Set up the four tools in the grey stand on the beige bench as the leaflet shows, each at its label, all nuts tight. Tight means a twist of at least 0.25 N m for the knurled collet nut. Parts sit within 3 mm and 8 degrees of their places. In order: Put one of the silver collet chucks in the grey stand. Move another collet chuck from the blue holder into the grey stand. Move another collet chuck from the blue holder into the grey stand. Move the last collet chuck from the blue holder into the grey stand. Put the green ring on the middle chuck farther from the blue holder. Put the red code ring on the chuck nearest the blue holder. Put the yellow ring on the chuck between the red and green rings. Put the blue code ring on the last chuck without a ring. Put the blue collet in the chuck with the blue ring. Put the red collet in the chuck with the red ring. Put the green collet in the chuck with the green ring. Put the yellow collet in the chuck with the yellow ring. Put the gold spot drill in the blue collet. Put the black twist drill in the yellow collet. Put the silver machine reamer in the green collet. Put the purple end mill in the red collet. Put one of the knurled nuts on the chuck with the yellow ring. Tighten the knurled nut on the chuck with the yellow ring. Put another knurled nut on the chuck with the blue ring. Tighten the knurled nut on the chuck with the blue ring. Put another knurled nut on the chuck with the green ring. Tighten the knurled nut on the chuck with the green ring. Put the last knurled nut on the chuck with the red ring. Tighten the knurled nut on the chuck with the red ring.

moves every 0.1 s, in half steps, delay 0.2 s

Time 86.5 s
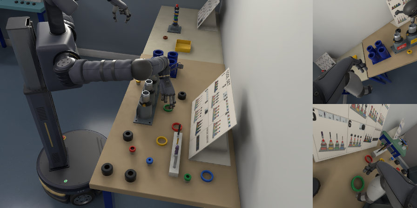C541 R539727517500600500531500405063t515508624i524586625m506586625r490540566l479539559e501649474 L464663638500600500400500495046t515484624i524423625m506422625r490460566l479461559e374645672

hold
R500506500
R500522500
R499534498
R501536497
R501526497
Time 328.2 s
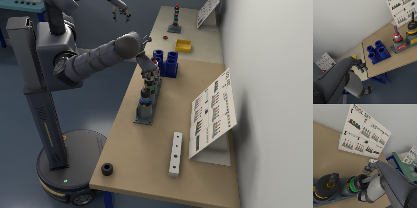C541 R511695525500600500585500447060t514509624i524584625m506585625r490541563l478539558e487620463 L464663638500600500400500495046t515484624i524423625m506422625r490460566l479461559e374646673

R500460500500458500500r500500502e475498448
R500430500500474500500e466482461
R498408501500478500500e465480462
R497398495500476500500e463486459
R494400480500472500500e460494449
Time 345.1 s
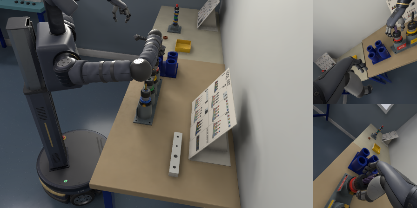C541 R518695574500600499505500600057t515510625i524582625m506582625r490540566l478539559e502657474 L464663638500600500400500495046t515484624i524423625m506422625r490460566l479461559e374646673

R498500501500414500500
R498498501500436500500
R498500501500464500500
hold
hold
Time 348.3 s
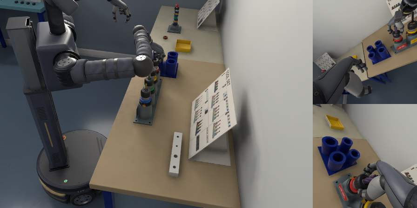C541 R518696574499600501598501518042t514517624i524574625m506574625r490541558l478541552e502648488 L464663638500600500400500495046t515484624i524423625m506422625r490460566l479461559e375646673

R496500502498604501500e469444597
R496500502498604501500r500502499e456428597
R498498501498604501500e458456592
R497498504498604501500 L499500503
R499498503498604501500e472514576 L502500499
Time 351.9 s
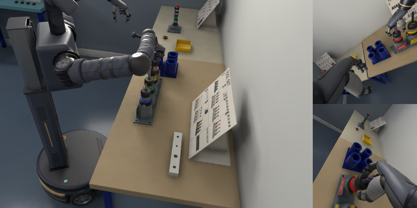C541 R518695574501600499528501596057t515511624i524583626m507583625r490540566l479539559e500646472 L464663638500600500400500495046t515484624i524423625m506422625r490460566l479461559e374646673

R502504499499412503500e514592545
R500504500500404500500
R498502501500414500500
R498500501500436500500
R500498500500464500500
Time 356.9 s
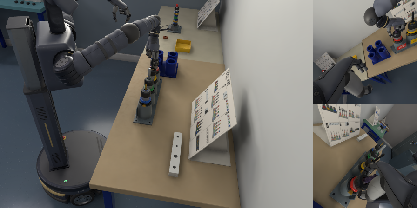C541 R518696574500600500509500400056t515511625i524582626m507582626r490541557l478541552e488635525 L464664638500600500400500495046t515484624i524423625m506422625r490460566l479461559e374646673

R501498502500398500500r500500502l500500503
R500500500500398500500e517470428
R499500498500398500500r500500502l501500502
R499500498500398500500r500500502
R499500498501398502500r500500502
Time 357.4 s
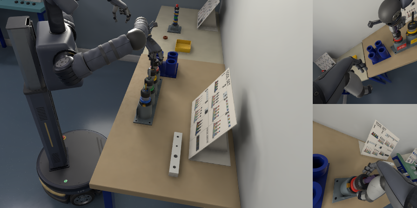C541 R518696574500600500586500448057t514511625i524584626m507583626r490541562l478540557e495632506 L464663638500600500400500495046t515484624i524423625m506422625r490460566l479461559e374645673

R499500498501400502500r500500502l500500501
R499500498501400502500r500500502
R500500500500400500500
R502502499502402499500e506532425
R502502499503408501500
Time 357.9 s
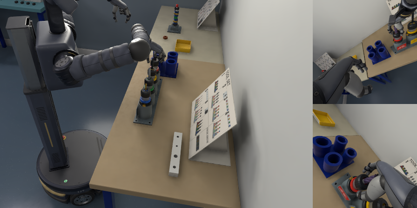C541 R518696574500600499591501541057t514511625i524584626m507583626r490541566l479539559e499637481 L464663638500600500400500495046t515484624i524423625m506422625r490460566l479461559e374645673

R502502499501414502500
R502500499501418502500
R502500499501418502500
R503500501501418502500e514572509
R503502501501416502500e515586528
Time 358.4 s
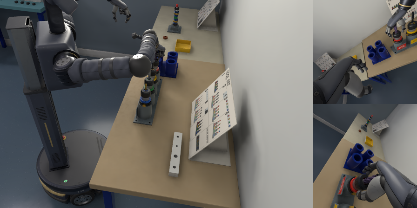C541 R518696574501600500530500595057t514511625i524584626m507583626r490541566l479539559e501647471 L464663638500600500400500495046t515484624i524423625m506422625r490460566l479461559e374645673

R502504499498410501500
R500502500500408500500
R498498501500424500500
R498498501500446500500
R500500500500470500500
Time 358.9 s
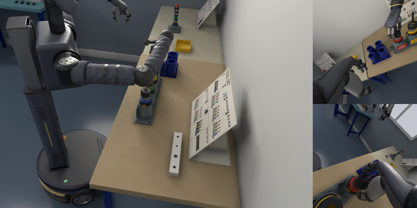C541 R518696574500600500451500587057t515511625i524584626m507583626r490541566l479539559e504662484 L464663638500600500400500495046t515484624i524423625m506422625r490460566l479461559e374645673

hold
hold
hold
R500500500500504500500t500505500i499497500m500494500
R500500500500506500500
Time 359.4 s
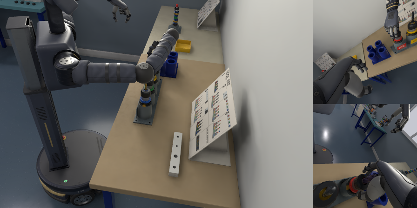C541 R518696574500600500436500577057t515511625i524584626m507583626r490541566l479539559e504662488 L464663637500600500400500495046t515484624i524423625m506422625r490460566l479461559e374645673

R500500500500508500500i500497500m500494500
R500500500500510500500t500499500i500495500m500494500
R499500498500512500500m500494500
R499500498500518500500i500494500m500499500
R499500498499534498500i500493499m500500499
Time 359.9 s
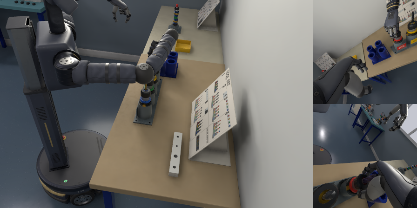C541 R518696574500600500442500582048t514513625i524578626m507575626r490541566l479539559e504662486 L464663638500600500400500495046t515484624i524423625m506422625r490460566l479461559e374645673

R502500499499554498500i500493499e497486452
R502500499500574500500t501502500i500498499m500497499
R502500499500586500500t501510499i499494499m500493499r500500499l500500499e492462446
R501500497502590499500t502519497i498490498m499490497r500500497l500500497
R501498497502588499500t502524495i498487497m499487496l501500497
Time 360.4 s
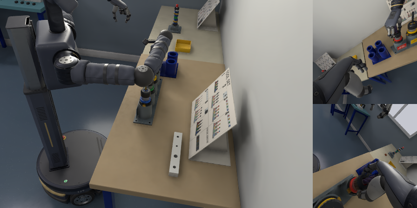C541 R518696574500600499494501600045t515514625i524573625m507575625r490541566l479539559e503657475 L464664638500600500400500495046t515484624i524423625m506422625r490460566l479461559e374645673

R501498497500586500500t502522496r500500497
R501498497500586500500r500500497l501501498e500484513
R499498498500588500500l500500498
R499498498500594500500r500500497l500500498
R499498498499600498500r500500497l500500498
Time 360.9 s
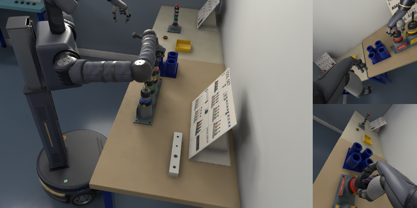C541 R518696574499600500569500572042t515516624i524573625m506574625r490541561l479540555e502650475 L464663638500600500400500495046t515484624i524423625m506422625r490460566l479461559e374645673

R497498499497604499500e497470585
R497498499497604499500t501521496r500501497l500501498e490466598
R497498499497604499500
R496498500497604499500e479478599
R496498500498604501500r499501499l500501499e465452597
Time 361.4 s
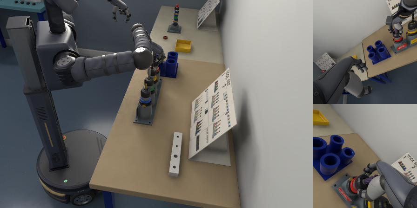C541 R519696574500600501599500485042t514516624i524573625m506574625r491541557l479541552e501643496 L464663638500600500400500495046t515484624i524423625m506422625r490460566l479461559e374645673

R494498501498604501500e453444596
R495496503498604501500
R495498503498602501500 L496498502
R495498503498602501500e470512572
R494498501498600501500e456488572
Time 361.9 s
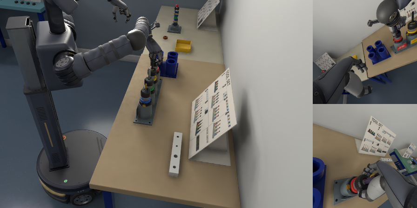C541 R519696574500600501551500414042t514516624i524573625m506574625r490542556l478542551e492638519 L464663638500600500400500495046t515484624i524423625m506422625r490460566l479461559e374646673

R495498503500582500500e459486560
R496498505500558500500e468496543
R496498505501530502500
hold
R496498502 L502500499
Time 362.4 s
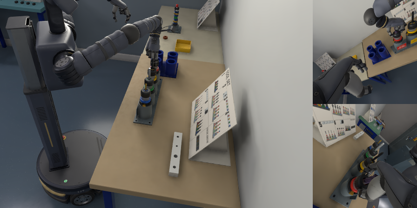C541 R519696574501600500480500402042t514516624i524573625m506574625r490542556l478542551e484637532 L464663638500600500400500495046t515484624i524423625m506422625r490460566l479461559e374646673

hold
R496498502500500500500
hold
hold
R497498504501494502500t501516497i498490498m500491497r500501500
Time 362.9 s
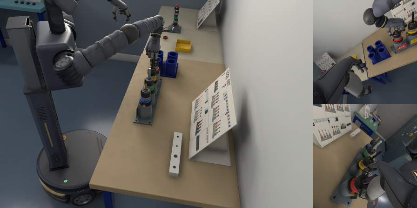C541 R519696573501600500478500402042t514516624i524573625m506574625r490542556l478542551e484637532 L464663638500600500400500495046t515484624i524423625m506422625r490460566l479461559e374645673

R497498504501490502500t500505499i499497499m500497499
R496498502501486502500t500499500i500501500m500501500r500499500
R496498502500478500500t499498500i500502500m500502500r500499500e508496489 L498500501
R496498502500460500500t499497500i500503500m500503500e514494479
R500500500500442500500t499496500i500503500m500504500e523498466
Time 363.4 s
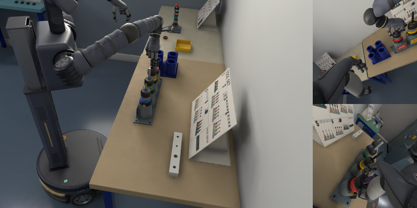C541 R518696574500600500489500401046t515515624i524576625m506576625r490542556l478542551e485636530 L464663638500600500400500495046t515484624i524423625m506422625r490460566l479461559e374645673

R500500500500420500500t500496500i500507500m500506500r500500503l501498502e534506448
R500500500500404500500r500499504l501497503e540512434
R500498500500396500500i500503500m501503500r500499507l500498505
R500498500500396500500e519472427
R499498498500396500500r500500504l500500503
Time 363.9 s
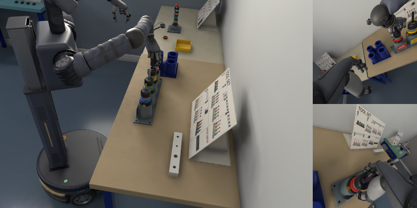C541 R518696574500600500562500421057t514510624i524583625m506583625r490540561l479539555e493636516 L464663638500600500400500495046t515484624i524423625m506422625r490460566l479461559e374646673

R499500498500396500500r500500502
R500500500501396502500r500500502l501500502
R500500500501396502500t501501500
R499500498500396500500l500500502
R499500498500396500500l500500501e510526407
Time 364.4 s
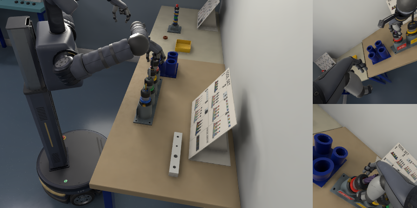C541 R518696574500600500600500509057t515510624i524583625m507583625r490540565l479539558e498633492 L464663638500600500400500495046t515484624i524423625m506422625r490460566l479461559e374646673

R501502497501402502500
R502500499503408501500
R502502499501412502500e505536453
R502502499501418502500
R503500501501420502500
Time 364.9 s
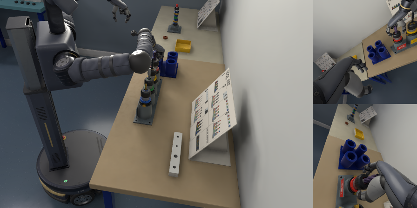C541 R518696574501600499553500585057t515511624i524583625m507583625r490540566l479539559e500642473 L464663637500600500400500495046t515484624i524423625m506422625r490460566l479461559e374645673

R503502501501420502500e509542504
R502502499501420502500
R500500500500414500500
R500500500500402500500e512538566
R501500502500396500500
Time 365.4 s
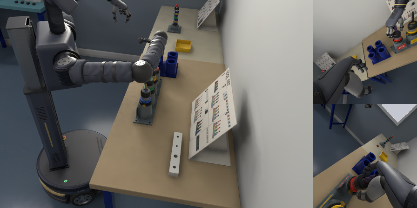C541 R518696574500600500470500595057t515511624i524583625m507583625r490540566l479539559e502654476 L464663637500600500400500495046t515484624i524423625m506422625r490460566l479461559e374646673

R501500502500394500500
R498502501498394501500e491504617
R498502501498394501500
R500498500499408498500
R499498498499430498500
